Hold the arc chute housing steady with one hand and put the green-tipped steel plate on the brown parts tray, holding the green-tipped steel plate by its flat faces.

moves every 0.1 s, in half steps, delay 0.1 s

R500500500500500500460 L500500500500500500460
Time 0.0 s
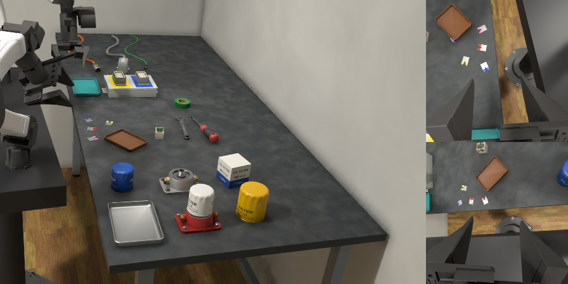C527 R422661603532586541518537409075 L403669683522583449405507471075

R500500500506518508460 L500500500505518489460
R500500500517544521460 L500500500512544474460
R500500500531580538473 L500500500520578452468
R502498501543614554500 L502498501528612431500
R503490505554638564500 L504496501535638414500
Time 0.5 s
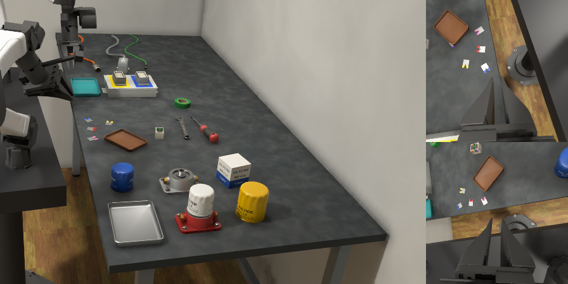C527 R422662602531587539503540408015 L402669682521584449402515484012

R504484507562650566500 L501494502540654403500
R510492517559634563500 L498496501541662402500
R521506529548600556500 L495500503543660402500
R544512550544566550500 L512506501541636414500
R571508577545538544500 L540512499541598431500
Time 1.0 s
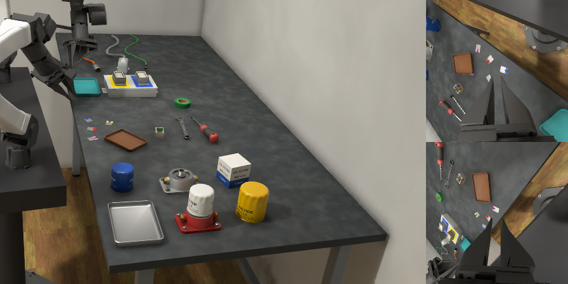C527 R424663601532587536434548442015 L403668681523583448435552555012

R596504599548520541500 L574520490541562443500
R611504613552506538500 L609526477544534448500
R623506623554498536500 L635528466546514449500
R628512625555496535500 L652528458547502447500
R630520621552498536500 L659524454547494445500
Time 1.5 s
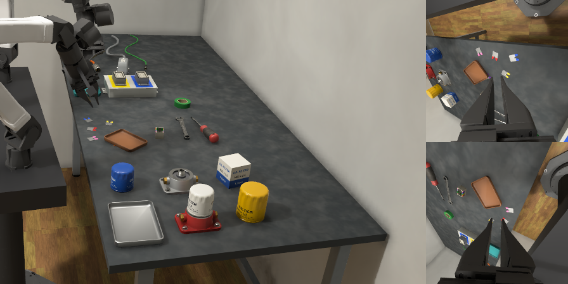C527 R439668611518587545413536466015 L412671677528586457474550582012

R627522616552502536500 L663522455547488445500
R626524611552506536500 L662520457548488443500
R623524608552506538500 L662520457548488443500
R623526606550508537500 L660518457548488443500
R625528607548510541500 L660516457548488443500
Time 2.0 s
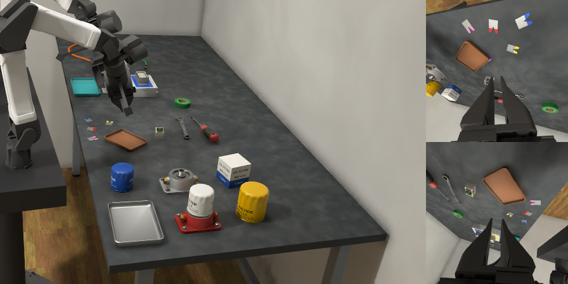C527 R459675625502579562405520476015 L432677669549584477485534593012

R626530605547510541500 L660516459548488443500
R624532605546510542500 L659520463548488443500
R615536598542510541500 L651524469545488444500
R603542590541510539500 L639530474545488446500
R570552581534508535500 L615540483541490452500
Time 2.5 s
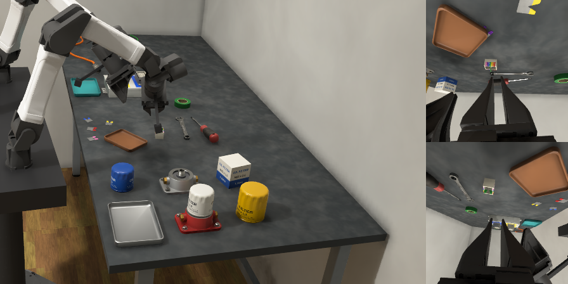C527 R479683641490564576401503485015 L453683661569573498488515598012

R530566569526504533500 L587550494539492459500
R500564556 L565548500533494466500
R489552547516500517500 L551534502525494472500
R491534537 L537522500519496478500
L525514501
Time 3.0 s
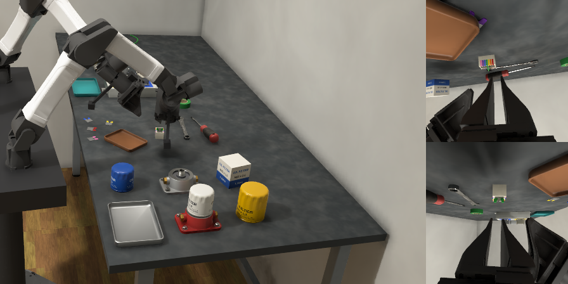C527 R485693649484554583401490488015 L465691659580559511486500599012

L515512500509498490500
R492518514505498506500
hold
hold
R494518515503498505500 L507514498503500497500
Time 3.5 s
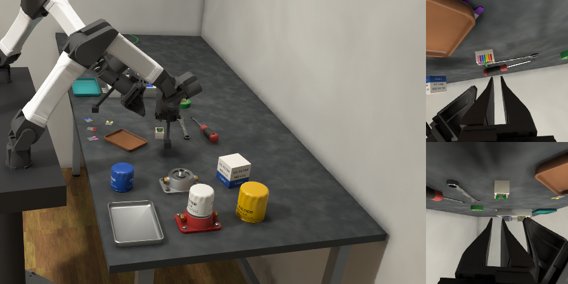C527 R485692651485551584401491487015 L468690659583554514485498599012

R501514525506496502500 L519508493500500494500
R504520537508496502500 L531510488498500491500
R506534545510494503500 L544516486497502489500
R505542549512494503500 L551518483496502486500
R505544549512494503500 L553514482496502484500
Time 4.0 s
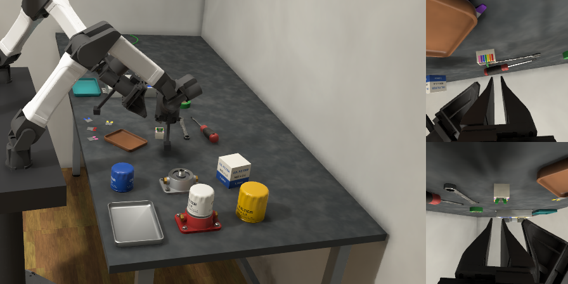C527 R485695654483551585401490487015 L470692659584552514484499599012

R500542537510494503500 L549508483496502486500
R493540525507496504500 L542504485495502488500
R493530519505496504500 L535500487
L528500491496502491500
R493516510503498503500 L521500493
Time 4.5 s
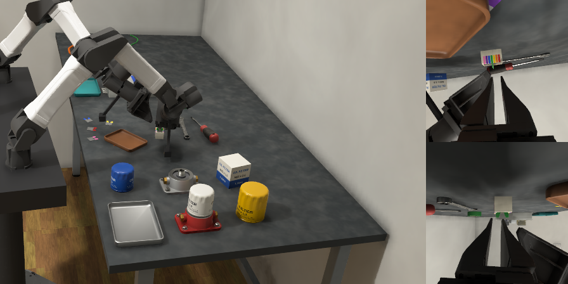C527 R485701657481548586402489485015 L475693657587548513485501599012

hold
hold
R487520509 L513512498498502499500
R485528508500498506500 L513518499499502502500
R483534508 L515526500501502504500
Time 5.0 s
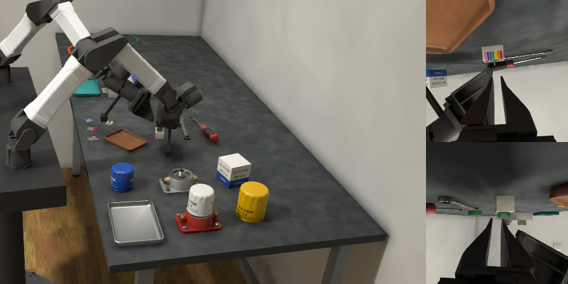C527 R485701658482548586402490485015 L476692657588546512485502599012

R482540505 L516534503500502508500
R482544505 L516534503
R482542503 L513534506500500508500
L508530507502500509500
hold
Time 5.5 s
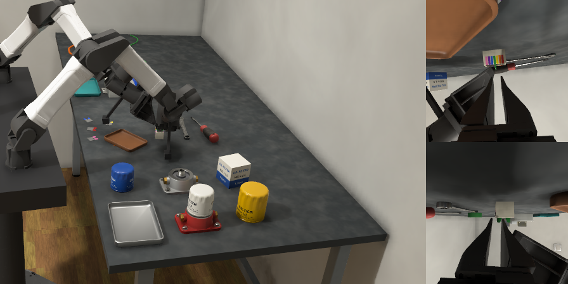C527 R485704658482548586402489485015 L477695657587548512485502599012

hold
R486522504500498506497 L503518503
hold
R484522504500498506497
hold
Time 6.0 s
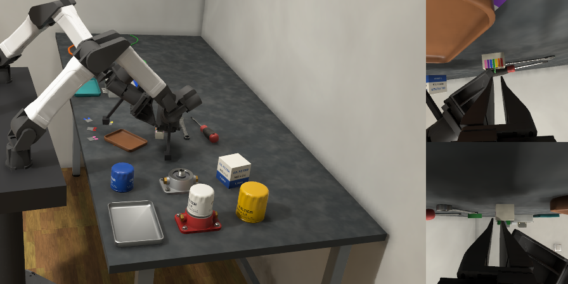C527 R485704658482548586402489485007 L477696657586549512485502599012

R484520504500498506497
hold
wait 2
L510514501498500501500
R484520504500498506509 L515512500496500499500
L524512497495498496500
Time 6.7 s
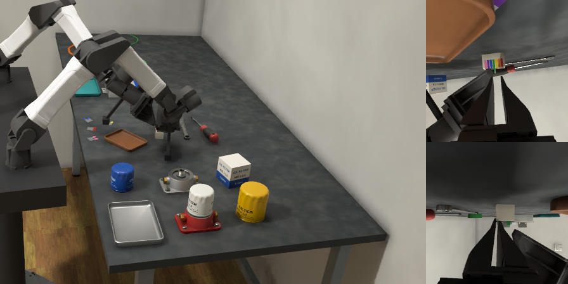C527 R485704658482548586402489485003 L477696657586549512485502599012

L531512494493498496500
L535514494493498494500
L535516495
L530516496
L525516499
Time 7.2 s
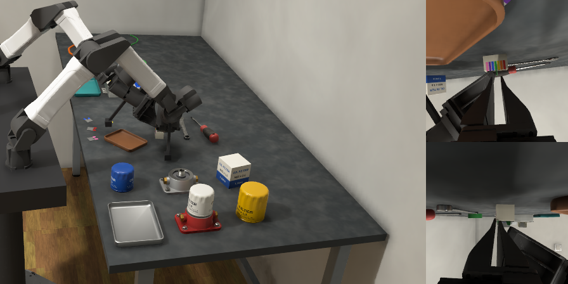C527 R485704658482548586402489485004 L480697656587548512485503599012

hold
hold
hold
hold
L516504496497500497497
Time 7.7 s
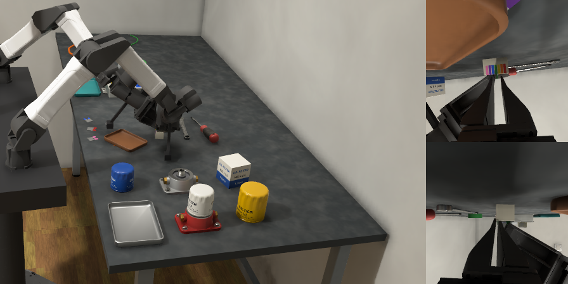C527 R485704658482548586402489485004 L481699657587548512485503599012

hold
L515506498497500497497
L513506498
R483524501 L513502498
R480536496495498509500 L511482499495500496500
R476548491490500512500 L510458501493500494500
R476550491 L510444501
L508432500
R476550491 L508420500
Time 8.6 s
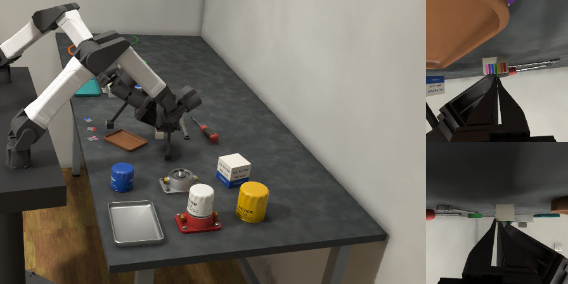C527 R485705658482548586402489485004 L481698657587548512484503599001

L510410501
L511410499
L513414498
L513424498
hold
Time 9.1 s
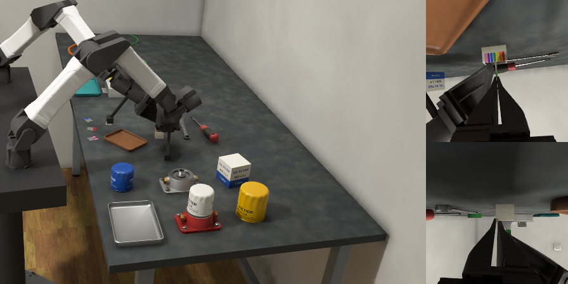C527 R485705658481547586402489485004 L481693657587548512485503599001

L509450498495500494500
hold
L504460499
R479542494491500510500 L492464498492504493500
R482534497493500508500 L476468497487508494500
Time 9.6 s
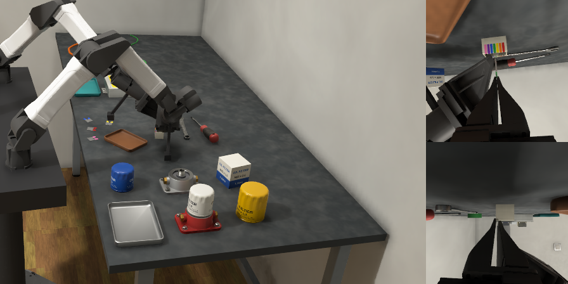C527 R485705658481547586402489485004 L481690657587548512485503599001

R483526501498498508500 L452466492480516496500
R486520504498498506500 L431466486475522499500
R486518504 L429464473469530499500
L435462458463536500500
L447464447460540501500
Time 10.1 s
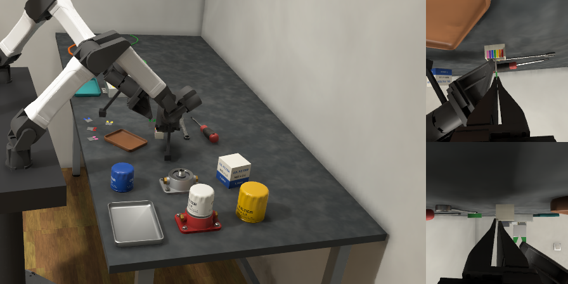C527 R485705658481547586402489485004 L473690657586551504491508599001

L453470441458542500500
L455476439460542501500
L455482441463540504500
L458484444466538503500
L461486447468536503500
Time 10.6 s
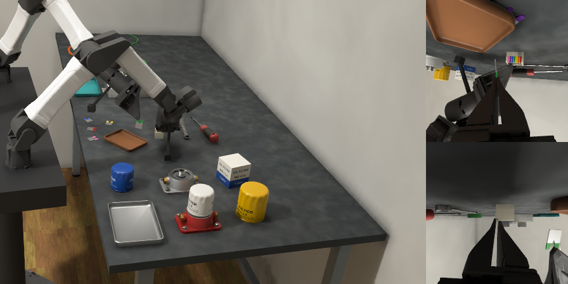C527 R485704658481547586402489485004 L464690649583552479509524597001

L465504455472532504500
L465526463475528507500
L468540472479524508500
L471550477481520507500
L476556483486516506500
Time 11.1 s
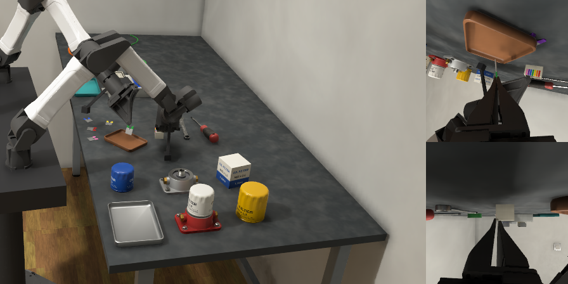C527 R485704658481547586402489485004 L458692643575552459523537590001

L481562486488512507500
L482558491
L487544494493506504500
hold
hold
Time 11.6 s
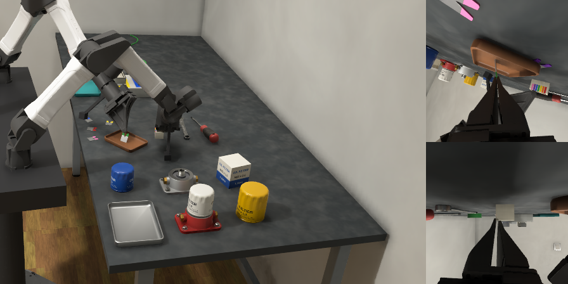C527 R485704658481547586402489485004 L456698640571551451529542586001

hold
hold
R488518505501498504500 L494524505499500504529
R490518505501498504511 L494522505499500504540
L494522507499500504540
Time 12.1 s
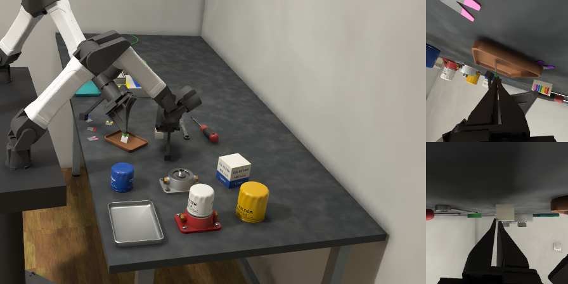C527 R485704658481547586402489485004 L456698639571549450530543585008

L494522507499500504520
hold
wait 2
R490512505 L492518506
R497486510502498501500 L485500510
R502454513502498499500 L475474514503500503500
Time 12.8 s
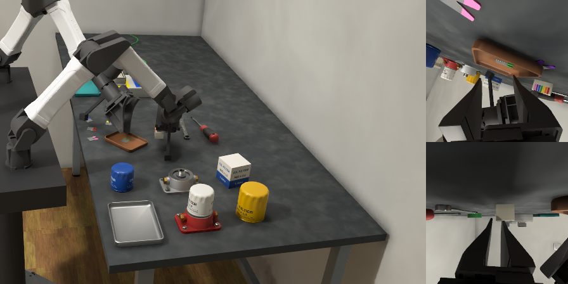C527 R485704658481547586402489485015 L456698639571549450530543585050

R505430510502498494500 L462444522511504499500
R508406502500500492500 L454408528523508492500
R513372485496500491500 L456368531532512482500
R518346466493502488500 L463350533538516476500
R522336452489502488500 L460370532544516477500
